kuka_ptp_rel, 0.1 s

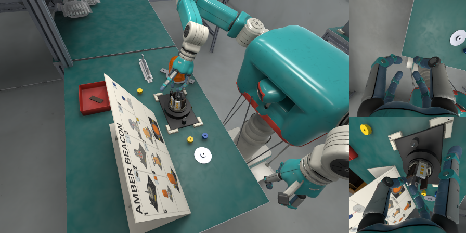R joints 99 73 -74 125 -92 73 141, 468 -196 870, 36 16 -92, -42 91 -1, 12, tips 0 -12 123, 92 0 112, 0 13 123, -96 0 109. L joints 94 80 -57 117 -68 103 27, 400 289 931, -1 1 -100, 81 -58 -1, 36, tips 0 25 123, 25 0 123, 0 -25 123, -25 0 123. Torso joints 256. Camera 733 271 1398, -30 -51 -81, -90 42 7

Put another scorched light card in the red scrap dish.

R: PTP_REL {A1 -0.92, A2 -0.25, A3 -0.42, A4 0.17, A5 -1.25, A6 -0.61, A7 0.35}
R: GRIP(11.0)
L: GRIP(35.9)
